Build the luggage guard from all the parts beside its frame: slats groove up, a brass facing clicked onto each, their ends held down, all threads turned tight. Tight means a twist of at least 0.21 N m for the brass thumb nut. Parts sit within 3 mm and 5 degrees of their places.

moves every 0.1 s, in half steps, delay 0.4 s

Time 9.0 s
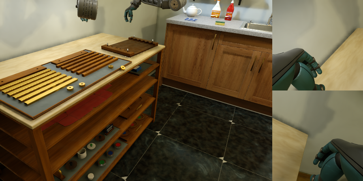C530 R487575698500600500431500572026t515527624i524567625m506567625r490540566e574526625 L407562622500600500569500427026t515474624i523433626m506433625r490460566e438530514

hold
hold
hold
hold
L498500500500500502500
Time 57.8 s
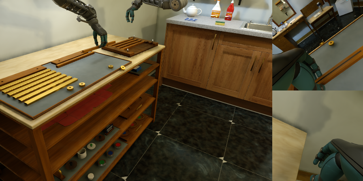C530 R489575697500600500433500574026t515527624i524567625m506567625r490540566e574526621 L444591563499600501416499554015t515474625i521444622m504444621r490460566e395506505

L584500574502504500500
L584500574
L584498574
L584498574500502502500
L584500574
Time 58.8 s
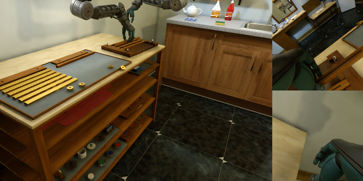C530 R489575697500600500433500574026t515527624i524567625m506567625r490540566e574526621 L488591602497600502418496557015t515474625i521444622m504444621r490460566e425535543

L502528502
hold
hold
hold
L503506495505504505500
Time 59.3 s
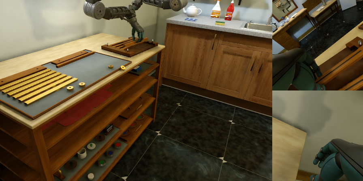C530 R489575697500600500433500574026t515527624i524567625m506567625r490540566e574526621 L503597614496600502419496559015t515474625i521444622m504444621r490460566e438536558

L509512491508506511500
L511516492505504509500e496498511
L506518499e491496518
L501514506502500502500
L503510506
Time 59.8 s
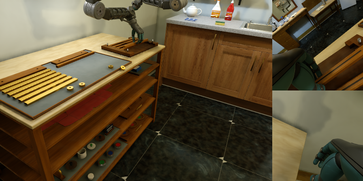C530 R489575697500600500433500574026t515527624i524567625m506567625r490540566e574526621 L503599614495600504420494559015t515474625i521444622m504444621r490460566e438536558

L504512501502500498500
L500516500503500495500
L498516498
L498512498504500497500
L500506498
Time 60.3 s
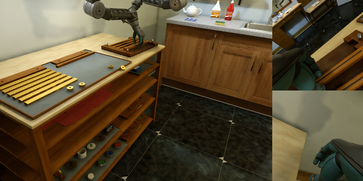C530 R489575697500600500433500574026t515527624i524567625m506567625r490540566e574526621 L504603614491599507421488561015t515474625i521444622m504444621r490460566e437535561

hold
hold
hold
L500502500t500498500i500501500m500501500
Lt500499500i500499500m500500501
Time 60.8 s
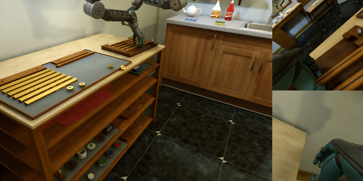C530 R489575697500600500433500574026t515527624i524567625m506567625r490540566e574526621 L504606614493599510421489560015t515474625i521444622m504444621r490460566e437536559

Lt500502500i500498500m500498500
L500496500t500503500i500497500m500497500
L500482500
L496462499i500498501m500496501
L482438491t500499499i501496502m501494502
L466426477t500498499i502494502m502494503
L441448457498498498500t500497500i502495502m502495503
L420480442496496499500t500498500i501496501m501497502
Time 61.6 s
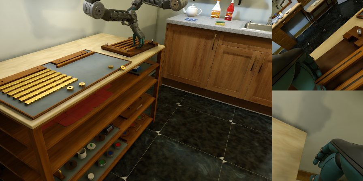C530 R489575697500600500433500574026t515527624i524567625m506567625r490540566e574526621 L504604614493599510421489560020t515477625i521441622m504442621r490460566e436536559

L409500433496496499500
L409504433498496498500m500499500
L411504435498498498500
L409504435496498499500
L409504435496498499500
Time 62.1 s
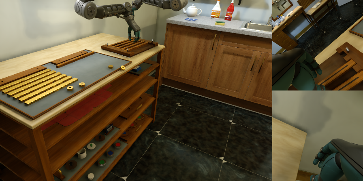C530 R489575697500600500433500574026t515527624i524567625m506567625r490540566e574526621 L493592606494599509420490559025t515475625i523434625m506434625r490460566e425535549

L409504435496496499500
L411504435498496498500
L411504435498496498500
L409504433498498498500
L409504435496498499500
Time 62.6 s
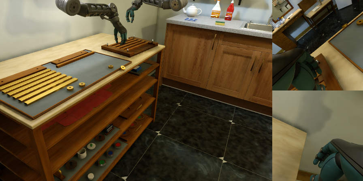C530 R489575697500600500433500574026t515527624i524567625m506567625r490540566e574526621 L470592589495600507419492558026t515474625i523433625m506433625r490460566e407526530

L409504435495498497500
L409504435497496496500
L409504433498496498500
L409504433498496498500
L411504437498498498500
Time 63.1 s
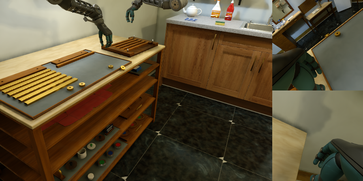C530 R489575697500600500433500574026t515527624i524567625m506567625r490540566e574526621 L446593572497600504417495555026t515474625i523433625m506433625r490460566e393510513

L409504435496498499500
L413508437496498499500
L420516442498496498500
L447528460
L473534480
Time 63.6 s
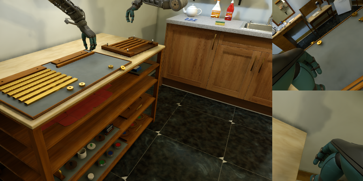C530 R489575697500600500433500574026t515527624i524567625m506567625r490540566e574526621 L423594555499600502415498553026t515474625i523433625m506433625r490460566e385492503

L493524495
hold
hold
L500500500
L502502500
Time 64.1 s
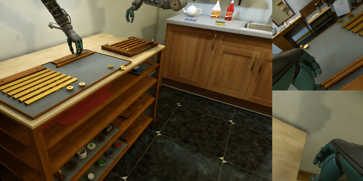C530 R489575697500600500433500574026t515527624i524567625m506567625r490540566e574526621 L406599542500600500414500551026t515474625i523433625m506433625r490460566e383485500

L502510500498500500500
L502520498
L502526500
L502526500
L500522500
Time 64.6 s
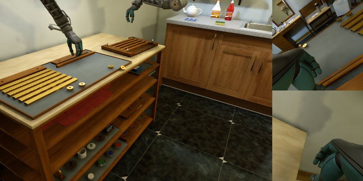C530 R489575697500600500433500574026t515527624i524567625m506567625r490540566e574526621 L406601542500600500414500551026t515474625i523433625m506433625r490460566e384486500

L500516500
L500508500
hold
hold
Lt500499500i499502500m499502500
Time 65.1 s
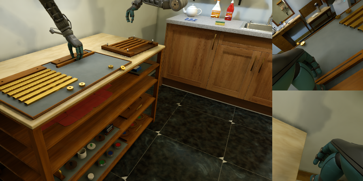C530 R489575697500600500433500574026t515527624i524567625m506567625r490540566e574526621 L407606542500600500414500551026t515474625i523433625m506433625r490460566e385490502

Lt500497501i499505499m499505499
Lt500495500m499505498
Li499505499m499505498
Lt500496499i499505498m499505498
Li499505499m500505498
Li499505499m500504498
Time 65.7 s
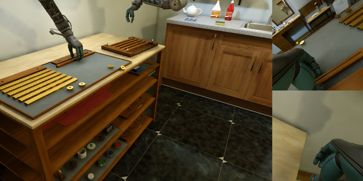C530 R489575697500600500433500574026t515527624i524567625m506567625r490540566e574526621 L406607542500600500414500551021t515472625i523436624m505436624r490460566e385491502

Li500505499m500504498
Lm500504498
Li500503498
hold
Lm500502499
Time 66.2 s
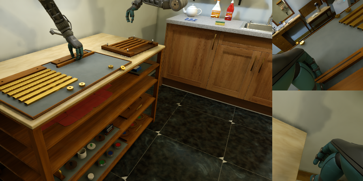C530 R489575697500600500433500574026t515527624i524567625m506567625r490540566e574526621 L407607542500600500414500551015t515471625i521441623m504441622r490460566e385491502

L498500500t500495499
L498486500
L500468502
L509440505
L522422513
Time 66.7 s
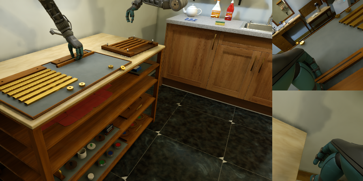C530 R489575697500600500433500574026t515527624i524567625m506567625r490540566e574526621 L407607542500600500414500551014t515472625i522442622m504442622r490460566e385491502

L552434532500502500500
L579462552
L599486564502502500500
L601496563502502502500
L599500562500504502500
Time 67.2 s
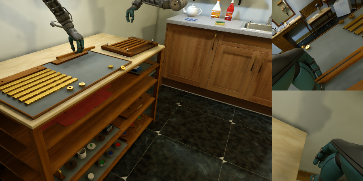C530 R489575697500600500433500574026t515527624i524567625m506567625r490540566e574526621 L409594544500600499414500551014t515472625i522442622m504442622r490460566e383484500

L599500564
L599500566502502500500
L599498564502502500500
L599498562
L601500563500502502500
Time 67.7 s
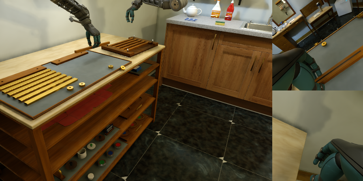C530 R489575697500600500433500574026t515527624i524567625m506567625r490540566e574526621 L434591560499600500416499554014t515472625i522442622m504442622r490460566e387496504

L601500563502504502500
L599500564
L597498562502502500500
L599498562
L601498563502502502500
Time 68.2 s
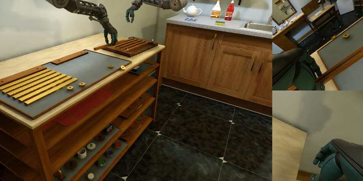C530 R489575697500600500433500574026t515527624i524567625m506567625r490540566e574526621 L460591576498600501417498555014t515472625i522442622m504442622r490460566e398516517

L601500563
L599500564500504500500
L597500562500504500500
L594504560
L585514554502500502500
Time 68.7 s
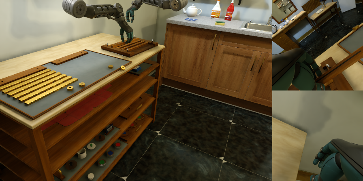C530 R489575697500600500433500574026t515527624i524567625m506567625r490540566e574526621 L486591592497600502418496557014t515472625i522442622m504442622r490460566e415531535

L556530534
L525538514502502500500
L504528501
hold
hold
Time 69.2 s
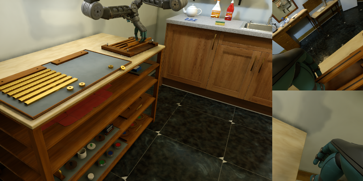C530 R489575697500600500433500574026t515527624i524567625m506567625r490540566e574526621 L509594608496600502419495558014t515472625i522442622m504442622r490460566e435536555

hold
L501506496505500505500
L505512491508500513500
L507516491508500511500
L506516497
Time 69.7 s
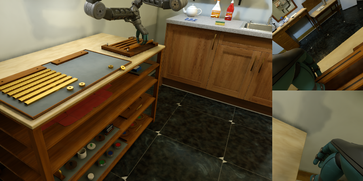C530 R489575697500600500433500574026t515527624i524567625m506567625r490540566e574526621 L511598609496600503419495559014t515472625i522442622m504442622r490460566e439536558

L503516504
L503512506
L503512504502500498500
L500514502504500497500
L498516498504500497500
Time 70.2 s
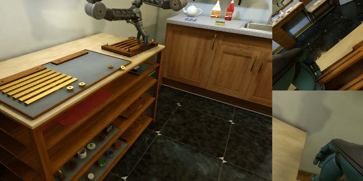C530 R489575697500600500433500574026t515527624i524567625m506567625r490540566e574526621 L512602607490599507420488559014t515472625i522442622m504442622r490460566e439536557

L498514498504500497500
hold
hold
hold
Lt500496499i500502499
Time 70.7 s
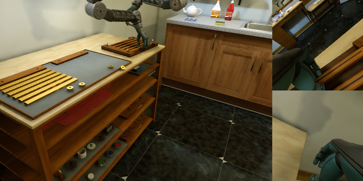C530 R489575697500600500433500574026t515527624i524567625m506567625r490540566e574526621 L512605608492599509420488558014t515472625i522442622m504442622r490460566e440536558

Lt500499500i500501500m500501500
Lt500501500i500499500m500499500
Lt500503500i500497500m500497500
Lt500503500i500497500m500497500
Lt500503500i500497501
Li501497502m501496502
Lt500500499i501496502m501495502
Li501495502
L500502498i501495502
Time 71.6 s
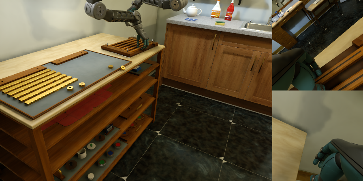C530 R489575697500600500433500574026t515527624i524567625m506567625r490540566e574526621 L512606608492599510420488558021t515475625i522439622m504439622r490460566e439536557

L500500498i501494502
L500484498
L499462494i501494501
L489438481i500498500m501499501
L474428464t500499500
L458448436m501499501
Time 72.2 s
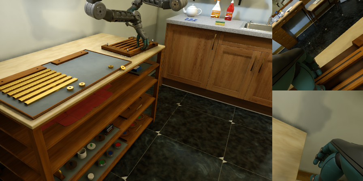C530 R489575697500600500433500574026t515527624i524567625m506567625r490540566e574526621 L512605608492599510420488558024t515475624i523438624m505434624r490460566e439536557

L444478414498498498500m501499501e443492418
L438498402
L438502402498498498500
L439502406498498498500i501500500
L439502404
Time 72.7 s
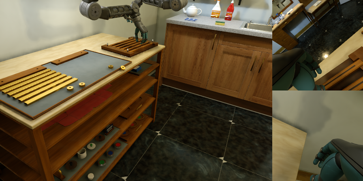C530 R489575697500600500433500574026t515527624i524567625m506567625r490540566e574526621 L507592601492599510420488558027t515475624i523432625m506433625r490460566e432536550

L439504404498500498500
L439504404498500498500
L439502404498498498500
L439502404498498498500
L439502404
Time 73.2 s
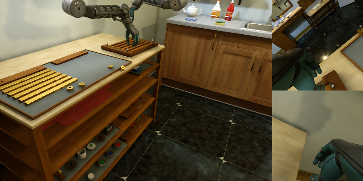C530 R489575697500600500433500574026t515527624i524567625m506567625r490540566e574526621 L491592576494599509418490557027t515474624i524432625m507432625r490460566e415529526

L439502406498498498500
L439502404
L437502405498498498500
L439500404
L439500404498498498500
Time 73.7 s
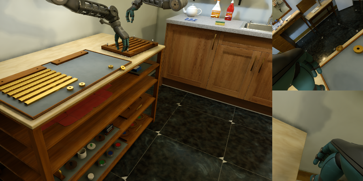C530 R489575697500600500433500574026t515527624i524567625m506567625r490540566e574526621 L475593551495600507418492556027t515474624i524432625m507432625r490460566e400511507

L439502404
L437502405498498498500
L437502405
L439502404498500498500
L439502404498500498500
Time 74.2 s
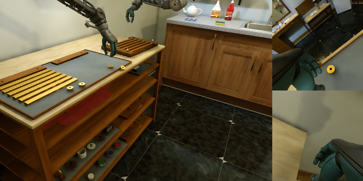C530 R489575697500600500433500574026t515527624i524567625m506567625r490540566e574526621 L459593526496600506417494555027t515474624i524432625m507432625r490460566e390488495

L439502406498498498500
L439502404
L439502404498498500500
L439500404498498498500
L439500404
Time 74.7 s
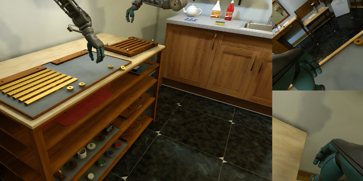C530 R489575697500600500433500574026t515527624i524567625m506567625r490540566e574526621 L443594502498600504416496554027t515474624i524432625m507432625r490460566e385469492

L439500404498500498500
L439502406
L439502406498498498500
L439502406498498498500
L441506408
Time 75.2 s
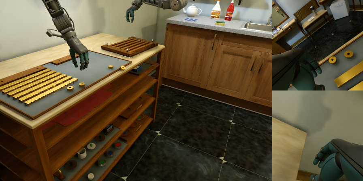C530 R489575697500600500433500574026t515527624i524567625m506567625r490540566e574526621 L427594477499600502415498553027t515474624i524432625m507432625r490460566e383460492

L447514417498500498500
L463528443
L482536473
L495528493
hold
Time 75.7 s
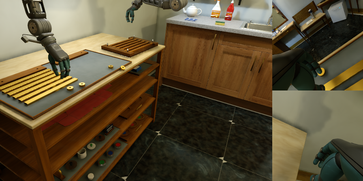C530 R489575697500600500433500574026t515527624i524567625m506567625r490540566e574526621 L411595452500600501414499552027t515474624i524432625m507432625r490460566e384461491

hold
hold
L504510499500498500500
L504522497
L504530497
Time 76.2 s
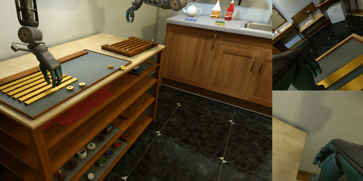C530 R489575697500600500433500574026t515527624i524567625m506567625r490540566e574526621 L406601444500600500414500551027t515474624i524432625m507432625r490460566e386469491

L502530500
L502526500
L500518500
hold
L500502500
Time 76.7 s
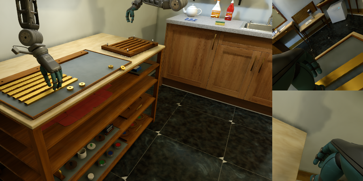C530 R489575697500600500433500574026t515527624i524567625m506567625r490540566e574526621 L407604444500600500414500551027t515474624i524432625m507432625r490460566e387473490

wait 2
Lt500496500i500505500m500505500
hold
Lt500495500i500505500m500506500
Lt501500500i500505500m500506500
Li500505500m500503500
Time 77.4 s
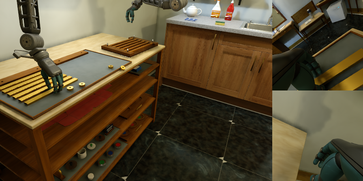C530 R489575697500600500433500574026t515527624i524567625m506567625r490540566e574526621 L407608444500600500414500551027t515474624i524432625m507432625r490460566e388477491

Lt501498500i499500500
Lt501490498i499501499m499502498r500500499
Lt501485496i499503498m499505497r500500497
Lt501483496i499506498m499507497
L502502500500500500500t501485496i499507498m500508497r500500497
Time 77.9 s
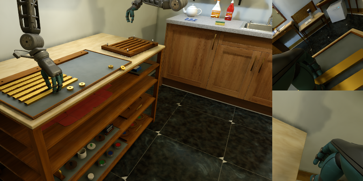C530 R489575697500600500433500574026t515527624i524567625m506567625r490540566e574526621 L407608444500600500414500551020t515474625i524439626m507440626r490460566e388477490

L500494500r500500497
L500480500
L501454504r500500497
L502424510
L511420533r500499497
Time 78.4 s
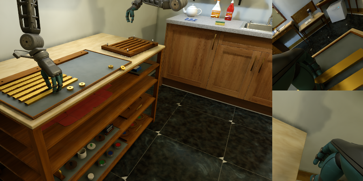C530 R489575697500600500433500574026t515527624i524567625m506567625r490540566e574526621 L407608444500600500414500551017t515471624i524439625m506439625r490459563e388477491

L523440567
L533470598502502500500
L537490610r500499498
L538500612
L535502610
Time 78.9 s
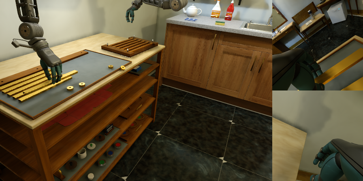C530 R489575697500600500433500574026t515527624i524567625m506567625r490540566e574526621 L408595447500600499414500551017t515471624i524439625m507439626r490459559e384463491

L535502610500502500500
L537500610
L537500610
L537500610500500500500
L538502612
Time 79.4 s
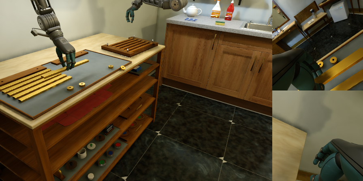C530 R489575697500600500433500574026t515527624i524567625m506567625r490540566e574526621 L417591474500600500415500552017t515471624i524439625m507439626r490458556e382456493

L537500610500502500500
L537500610
L537500610e502562514
L538502612
L536502612502502500500
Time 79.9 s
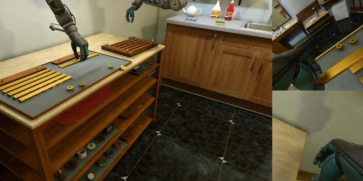C530 R489575697500600500433500574026t515527624i524567625m506567625r490540566e574526621 L426591502500600500415500553017t515471624i524439625m507439626r490458556e383462493

L537500610
L539500609500502500500
L538500612
L537500610
L537500610502502500500
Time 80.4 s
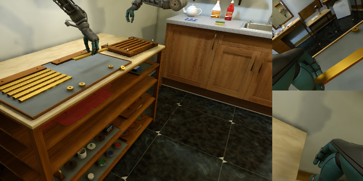C530 R489575697500600500433500574026t515527624i524567625m506567625r490540566e574526621 L436592531500600500416500554017t515471624i524439625m507439626r490458556e384479497

L537500610
L537500610
L537500610
L538500612500502500500
L538500612
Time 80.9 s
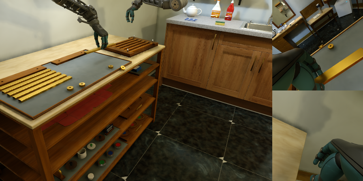C530 R489575697500600500433500574026t515527624i524567625m506567625r490540566e574526621 L445592559500600500417500555017t515471624i524439625m507439626r490458556e388501509

L535500610
L535498608500502502500
L537498610t500486496i499506498r500499500
L540500611
L537500610
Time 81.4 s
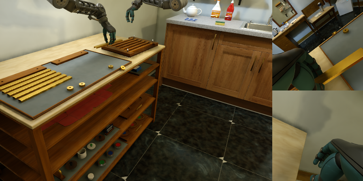C530 R489575697500600500433500574026t515527624i524567625m506567625r490540566e574526621 L455592588500600500418500557017t515471624i524439625m507439626r490458556e396519531

L535498608502502500500
L535502608
L534510604
L529522581
L515534542
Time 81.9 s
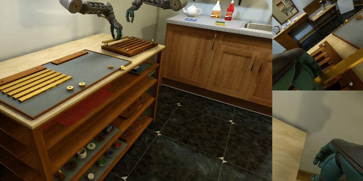C530 R489575697500600500433500574026t515527624i524567625m506567625r490540566e574526621 L465592616500600500418500557017t514471624i524439625m507439626r490457556e406527557

L504534512
L500518500
L500504500
L500500500500502500500
hold
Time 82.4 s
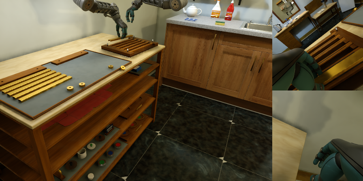C530 R489575697500600500433500574026t515527624i524567625m506567625r490540566e574526621 L472596639500600500419500558017t514471624i524439625m507439626r490457556e418526578

hold
L498506502501498496500
L496514503501496494500
L496518501501496496500
L498516500
